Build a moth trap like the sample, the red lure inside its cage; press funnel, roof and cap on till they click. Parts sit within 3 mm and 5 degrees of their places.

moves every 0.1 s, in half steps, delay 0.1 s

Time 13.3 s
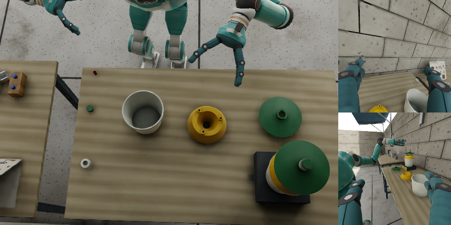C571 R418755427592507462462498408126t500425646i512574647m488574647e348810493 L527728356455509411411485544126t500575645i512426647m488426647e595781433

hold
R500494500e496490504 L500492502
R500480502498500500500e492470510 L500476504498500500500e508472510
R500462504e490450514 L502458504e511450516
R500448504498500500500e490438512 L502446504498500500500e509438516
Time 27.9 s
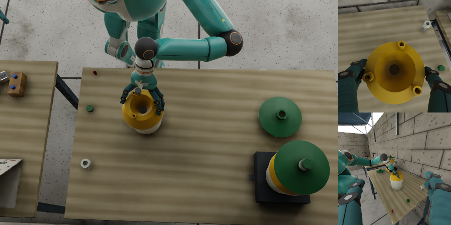C571 R371732424581507441441498419126t500425646i512574647m488574647e319780512 L466786351485586451404499528122t500571646i512434648m488430646e543762396

hold
hold
L500504500
L500508500
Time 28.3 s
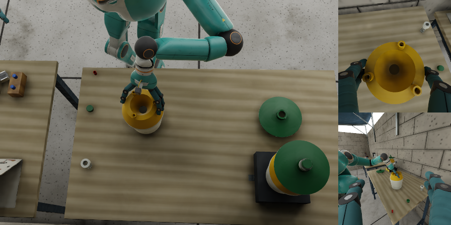C571 R371732424581506441441497419126t500425646i512574647m488574647e319780512 L466786351485586451404499528122t500570646i512434648m488429646e543762396

L500508500
hold
hold
hold
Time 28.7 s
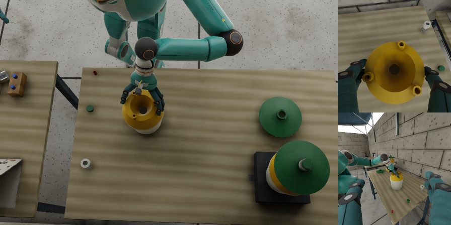C571 R371732424581506441441498419126t500425646i512574647m488574647e319780512 L466787351485586451404499528123t500571646i512434647m488429646e543762397

Lt500491502i500506501m500508502
Lt500499500i500501500m500500501
Lt500502500i500498500m500498500
Lt500502500i500497500m500497500
Lt500502501
hold
Lt500501500i500498500
Li500497500m500501501
L500494500
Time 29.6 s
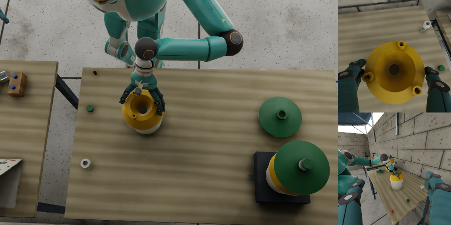C571 R371732424581506441441498419126t500425646i512574647m488574647e319780512 L466787351485586451404499528126t500574646i512430647m488426646e543762397

L500482500e496498494
L500464500e493490489
L500446500e494472481
L500442500e503450480
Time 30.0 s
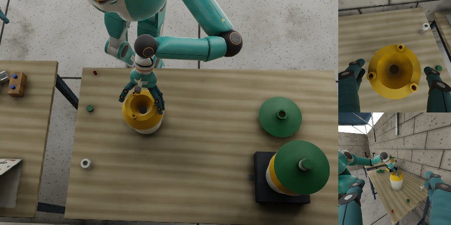C571 R371732424581506441441497419126t500425646i512574647m488574647e319780512 L466780351485586451404499528126t500574646i512428647m488427647e542759394

L500456500e505452485
L500472500
hold
hold
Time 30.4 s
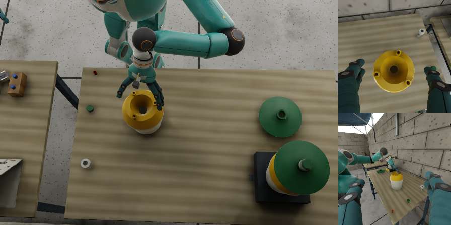C571 R371732424581506441441498419126t500425646i512574647m488574647e319780512 L466773351485586451404499528126t500574646i512428647m488427647e543752392

L501500498
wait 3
L519500500t500492500i500507500m500508500
L540500500t500489500i500511500m500512500
L571498498502494501500t500489499i500510499
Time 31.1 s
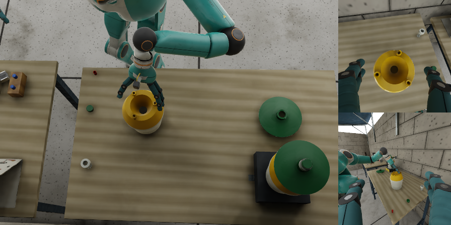C571 R371732424581506441441498419126t500425646i512574647m488574647e319780512 L468773351485586451404499528126t500573646i512429647m488428647e544752393

L593498495503490499500t500491499i500509499m500510499e567476562
L604498495503484499500t500493499i500510499m500511499e565482568
L606498495504480499500t500494500i500511500m500511500e553492566
L608500494503476499500t500494500i500512500m500512500e543506564
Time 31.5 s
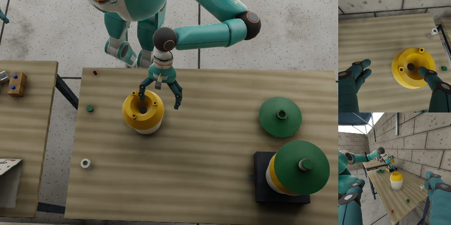C571 R371732424581506441441498419126t500425646i512574647m488574647e319780512 L486773350488587451402499521100t500560645i512442647m488443647e558748406

L609498492501474498500t500494500i500512500m500513500e535514562
L606510493501472498500t500493500i500512500m500512500e528524559
L604516495500470500500t500492500i500512500m500511500e522530557
L604518495498468499500t500491500i500505500m500505500e517530553
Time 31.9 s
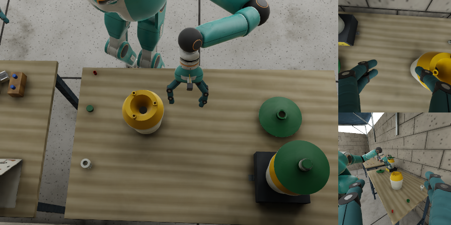C571 R371732424581506441441497419126t500425646i512574647m488574647e319780512 L512774349499587451400498500076t500552645i512458647m488459646e567752422

L606520495497468497500t500491500i500505500m500505500e514526550
L606518495497468497500t500491500e510520544
L604518495499468497500t500501500i500501500m500501500e509516539
L604518495501468498500t500489499i500511499m500510499e508510532
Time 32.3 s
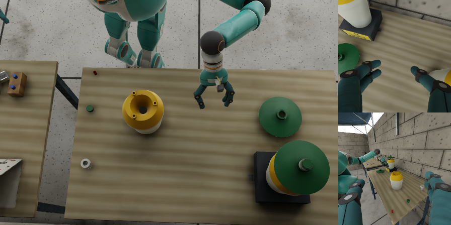C571 R371732424581506441441497419126t500425646i512574647m488574647e319780512 L533777348509587451402499479062t500543645i512463647m488464647e569757431

L604522495504468499500t500497500i500501500m500501500e505508523
L604522495506468502500t500487499i500509499m500509499
L603528497508468503500t500499500i500496500m500496500
L603530497509470503500t500501500
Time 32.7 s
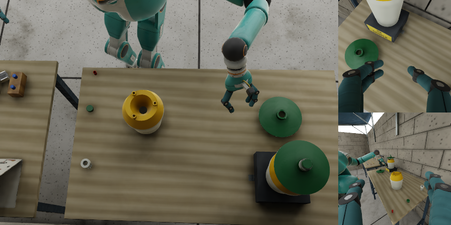C571 R371732424581506441441498419126t500425646i512574647m488574647e319780512 L558782347521588458411499454048t500534645i512469646m488469646e570759437

L601532496513472507500
L601534498514474509500
L598540499516476510500e495494477
L596546500515478512500e492496469
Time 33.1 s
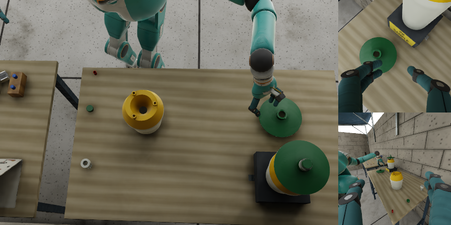C571 R371732424581506441441498419126t500425646i512574647m488574647e319780512 L578789346523593470421499439054t500537645i512465646m488465646e570757435

L587550499516480514500e489490464
L566542500513484511500e489490464
L540534502510490508500
L518518502
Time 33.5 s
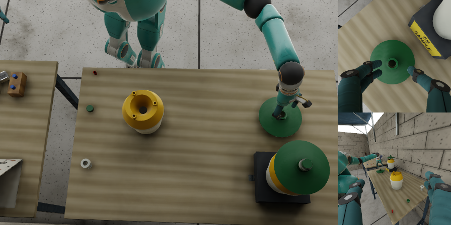C571 R371732424581507441441498419126t500425646i512574647m488574647e319780512 L596799347517597484431500428055t500537645i512465646m488465646e568755428

hold
L500500500
hold
hold
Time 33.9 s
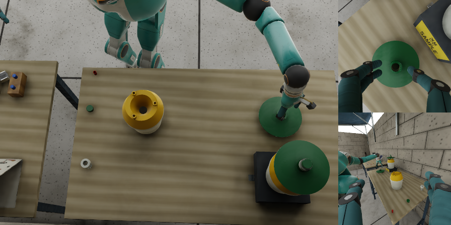C571 R371732424581506441441498419126t500425646i512574647m488574647e319780512 L598801347515598486432500427055t500537645i512465646m488465646e568755426

L494512500
L487526500
L487540502
L491544501
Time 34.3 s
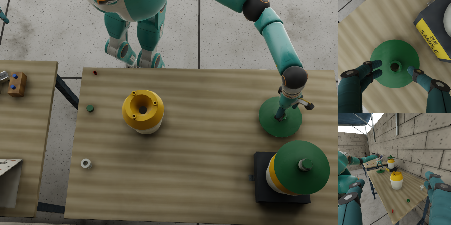C571 R371732424581506441441498419126t500425646i512574647m488574647e319780512 L597803347515598486432500427055t500537645i512465646m488465646e567756427

L496540501
L498532499
L500518500
hold
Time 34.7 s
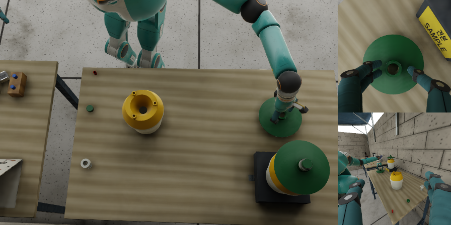C571 R371732424581506441441498419126t500425646i512574647m488574647e319780512 L596812347515598486432500427055t500537645i512465646m488465646e566760427

hold
hold
Lt500492500i500508500m500508500
Lt500488500i500512500m500511500
Lt500488500i500512500m500511500
